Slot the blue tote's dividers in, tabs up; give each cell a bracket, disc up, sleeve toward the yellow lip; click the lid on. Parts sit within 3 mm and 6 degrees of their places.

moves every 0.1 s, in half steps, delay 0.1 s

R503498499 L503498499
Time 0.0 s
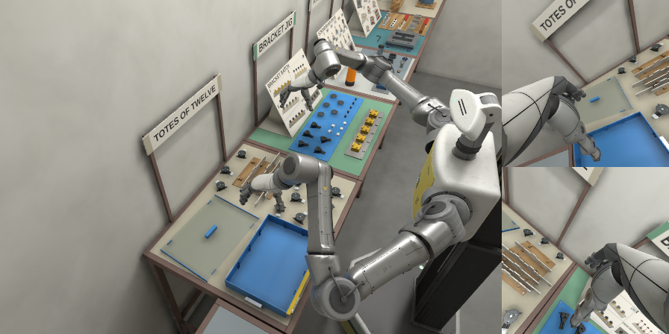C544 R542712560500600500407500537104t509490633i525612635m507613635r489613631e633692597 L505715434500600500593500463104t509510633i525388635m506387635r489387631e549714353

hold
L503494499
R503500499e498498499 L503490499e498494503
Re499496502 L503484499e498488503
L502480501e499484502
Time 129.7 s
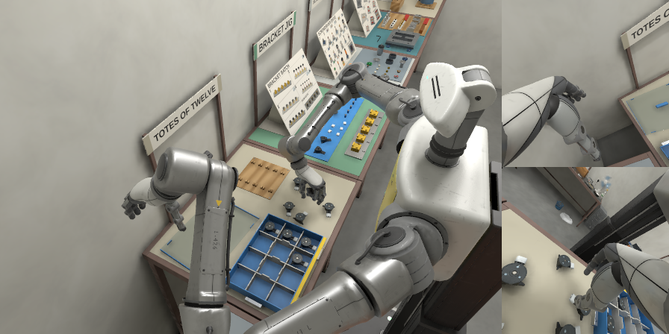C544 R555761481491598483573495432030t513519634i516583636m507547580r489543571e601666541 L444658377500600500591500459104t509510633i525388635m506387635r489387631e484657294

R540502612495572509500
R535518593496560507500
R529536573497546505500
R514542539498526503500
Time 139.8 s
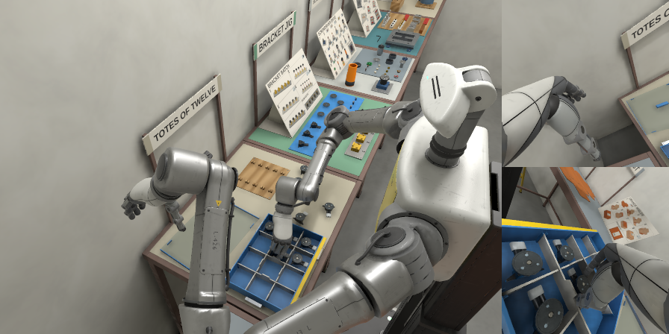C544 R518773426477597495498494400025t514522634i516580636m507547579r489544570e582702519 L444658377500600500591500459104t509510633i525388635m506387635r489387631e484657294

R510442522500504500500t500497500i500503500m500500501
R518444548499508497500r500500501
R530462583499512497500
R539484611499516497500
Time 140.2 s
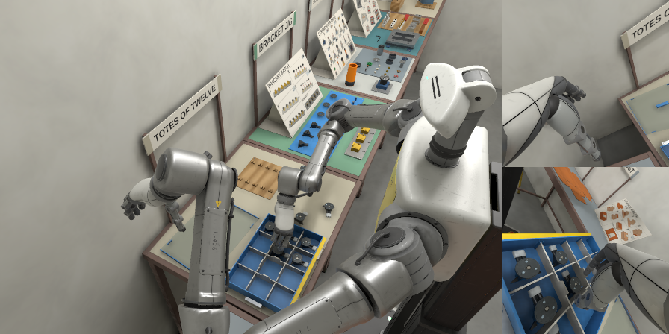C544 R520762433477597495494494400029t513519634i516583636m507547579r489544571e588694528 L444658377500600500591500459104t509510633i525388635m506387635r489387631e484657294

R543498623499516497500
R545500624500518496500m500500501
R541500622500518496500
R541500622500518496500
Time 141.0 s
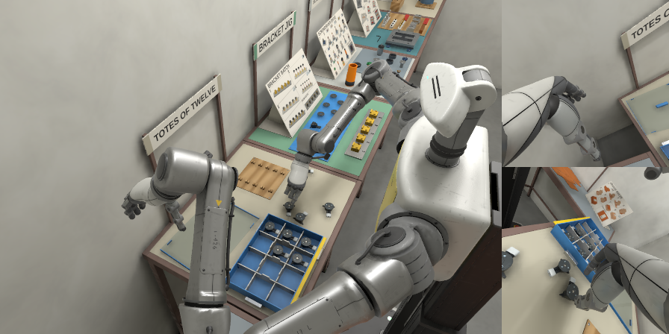C544 R538761484480598500469494405030t513519634i516583636m507547580r489544571e620664543 L444658377500600500591500459104t509510633i525388635m506387635r489387631e484657294

R540498621500518496500
R541500622500518496500
R542498621500518496500
R540502617500516496500
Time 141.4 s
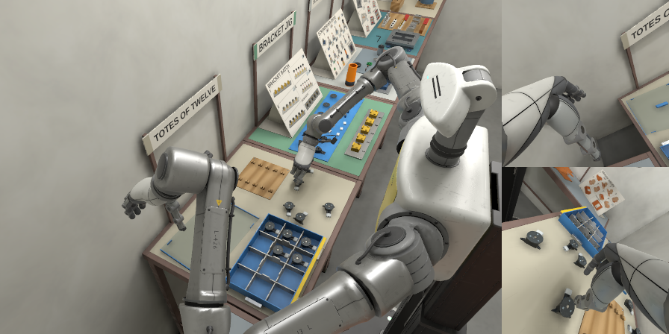C544 R546761510482598502457495410030t513519634i516583636m507547580r489544571e631656543 L444658377500600500591500459104t509510633i525388635m506387635r489387631e484657294

R535518602499514497500e518506497
R528534582499512497500e501520498
R516540547
R509538517
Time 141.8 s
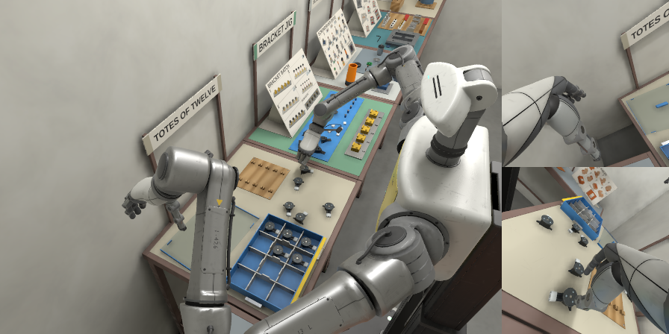C544 R553766530484599503448494414030t513519634i516583636m507547580r489544571e634658542 L444658377500600500591500459104t509510633i525388635m506387635r489387631e484657294

R502522501
R502506497
hold
hold
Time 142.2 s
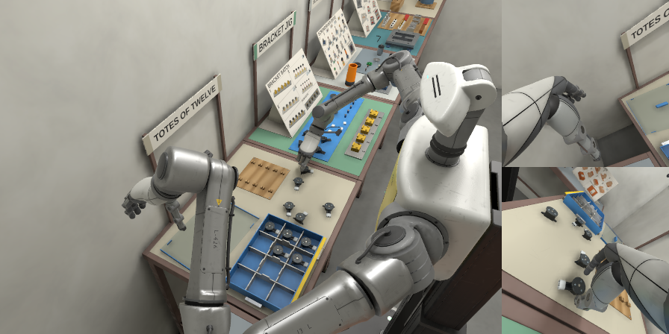C544 R553770531485599503448495414030t513519634i516583636m507547580r489544571e633661542 L444658378500600500591500459104t509510633i525388635m506387635r489387631e484657294

hold
hold
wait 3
R499498497
hold
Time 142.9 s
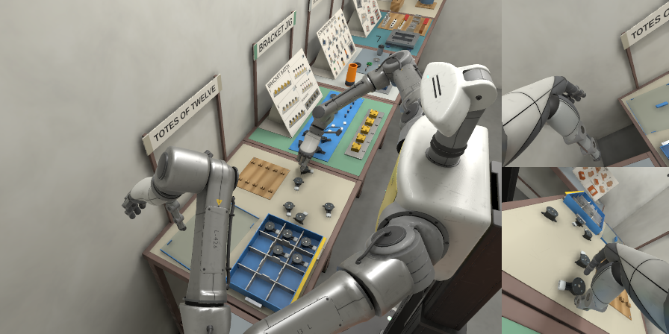C544 R553770531485599504448495414030t513519634i516583636m507547580r489544571e633661542 L444658377500600500591500459104t509510633i525388635m506387635r489387631e484657294

hold
hold
R500506496500502500500t500501500i500498500
R499514497t500505499i500494499m500500498r500500498
R501518498t500501500i500498500m499500500r500500501
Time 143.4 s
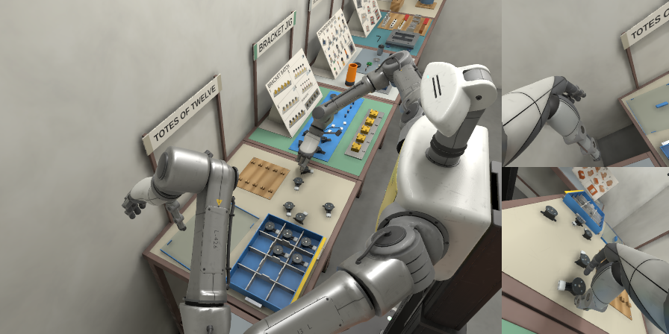C544 R553772531485599504448495415027t514520634i516580635m507547580r489544571e632662542 L444658377500600500591500459104t509510633i525388635m506387635r489387631e484657294

R501516498t500503500i500497500r500500501
Rt500499500i500502500m500500501r500500501
R501500498
R501498498t500501500i500498500
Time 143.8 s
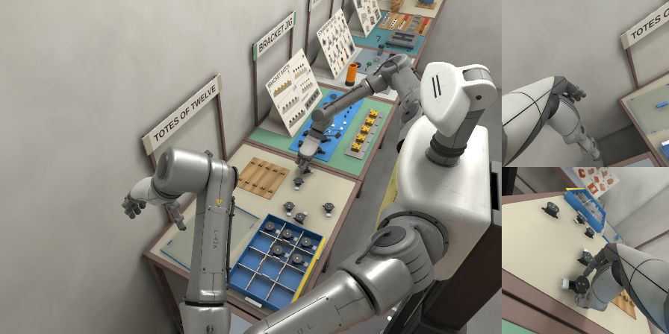C544 R553774531485599504448495415026t514521634i517580635m507547580r489544572e632664542 L444658378500600500591500459104t509510633i525388635m506387635r489387631e484657294

Rt501504500i500496500
Ri500496500
Rt501504500i500496500
Ri500496500
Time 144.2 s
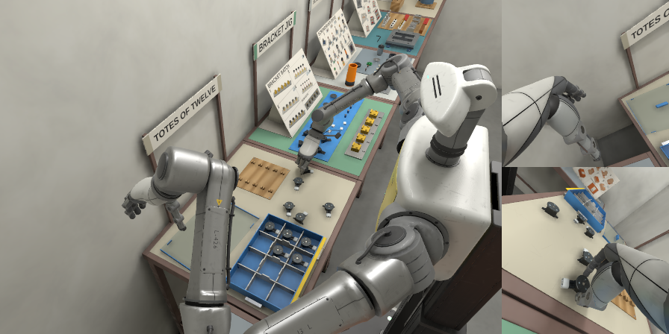C544 R553774531485599504448495415021t514525634i517577635m507547580r489544571e632664542 L444658377500600500591500459104t509510633i525388635m506387635r489387631e484657294

Rt500499500i499500500
Rt500503499i500496499m500500499r500500499
Rt500504499m500500497r500500497
Ri500495499m500500496r500500497
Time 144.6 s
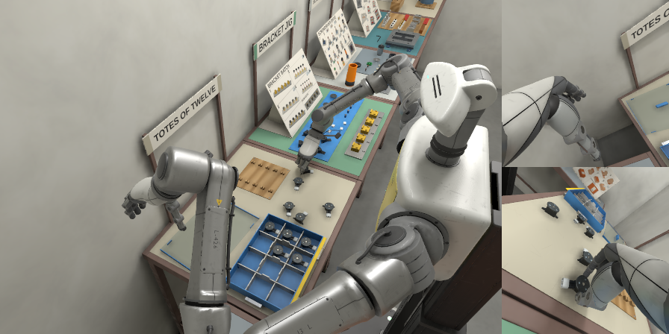C544 R553774531485599504448495415020t514525634i516575635m507547579r489544570e632664542 L444658377500600500591500459104t509510633i525388635m506387635r489387631e484657294

Rt500504500r500500497
Rt500504500m500500497r500500497
Rt500504500m500500497
Rt500505499r500501498
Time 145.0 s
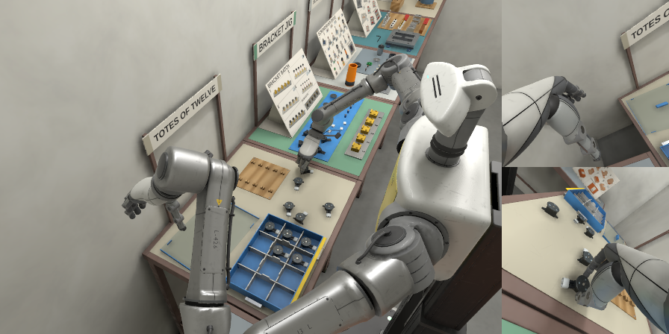C544 R553774531485599504448495415019t514525634i516575635m507547575r489544566e632664542 L444658377500600500591500459104t509510633i525388635m506387635r489387631e484657294

R501494498
R501478498
R500456496
R497434489500502500500
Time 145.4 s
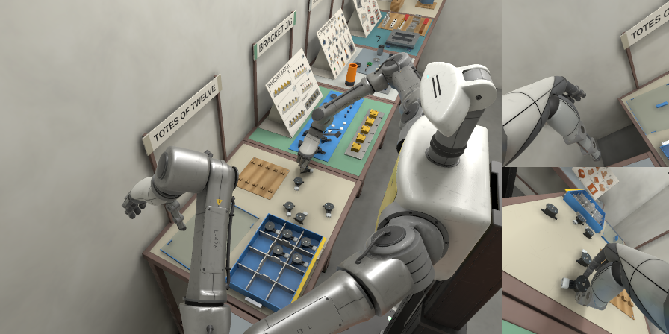C544 R553770531485599504448495415019t514525634i516575635m507547573r489545565e633661542 L444658378500600500591500459104t509510633i525388635m506387635r489387631e484657294

R490426473
R470448440500506500500e488464505
R454478410500510500500e464484506
R446496398500512500500e452502506
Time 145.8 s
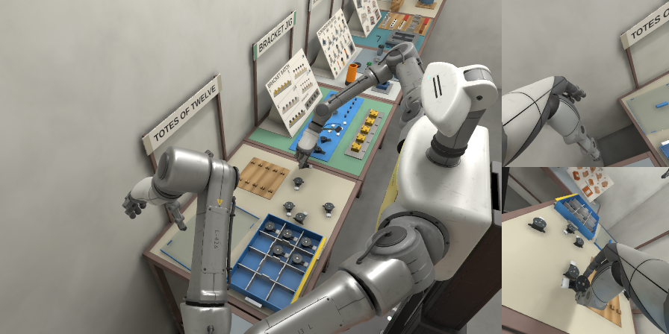C544 R547760520486599505444496417019t514525634i516575635m507547573r489545565e631653543 L445658377500600500591500459104t509510633i525388635m506387635r489387631e484657294

R447498401500510500500e453516505
R449498398499510502500e475554499
R449498390499512502500t499504499i501495499m500501499r500500499e493594491
R448498388500512504500t499504499
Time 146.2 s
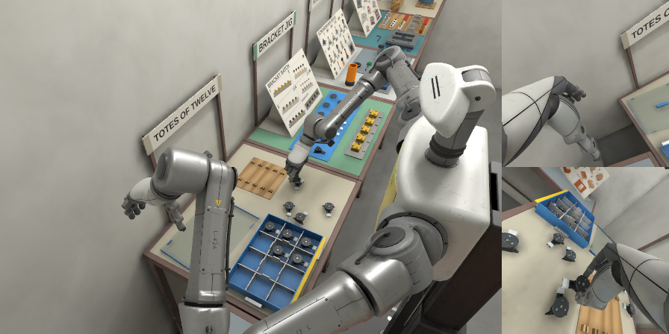C544 R536760499487599506438496422019t514525634i516575635m507547573r489545565e625663543 L444658377500600500591500459104t509510633i525388635m506387635r489387631e484657294

R444498387500512504500t499505499
R441500388501514503500t500505500
R441500388501514503500t500505500i501496500
R441500388501514503500t500505499
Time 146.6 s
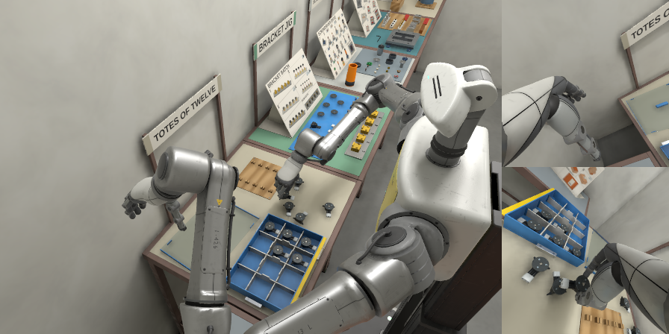C544 R523759476487599507431496428020t514525634i516575635m507548573r489545564e618687536 L444658377500600500591500459104t509510633i525388635m506387635r489387631e484657294

R441500388501514503500t499505499
R442500386501512503500t499504499i500495499
R444500387502512501500t499504499
R445500393500512500500t499504499
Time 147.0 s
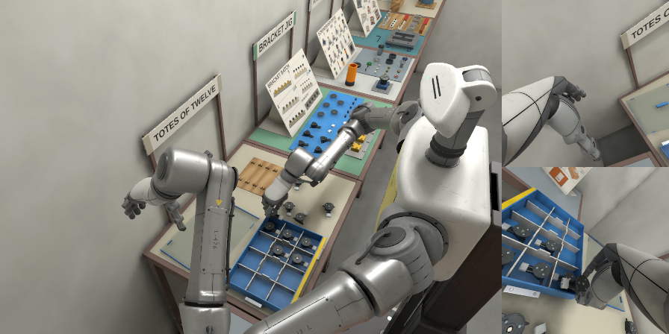C544 R511759453487599508425496434020t514525634i516575636m507548573r489545564e603708522 L444658377500600500591500459104t509510633i525388635m506387635r489387631e484657294

R450500400499512502500t500505499
R459502420501510503500t500505499
R474506445502506501500t500505499
R489508472t500505499
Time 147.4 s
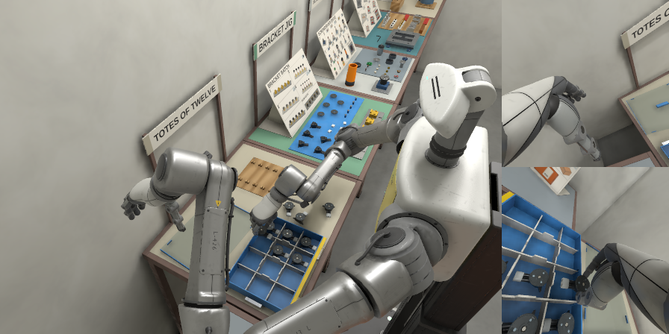C544 R502760436487599509420496440019t514525634i516575635m507548573r489545564e590719508 L444658377500600500591500459104t509510633i525388635m506387635r489387631e484657294

R499504490t500504499
Rt500504499
Rt500505499
Rt500505499
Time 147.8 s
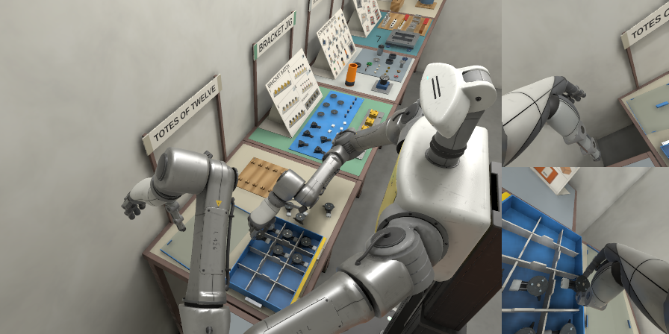C544 R501761435487599509420495440020t514525634i516575635m507548573r489545564e589720507 L444658377500600500591500459104t509510633i525388635m506387635r489387631e484657294

Rt500505499
Rt500505499
Rt499505499
Rt499504499
Rt499504499
Rt499505499
Rt499505500
Rt499505500
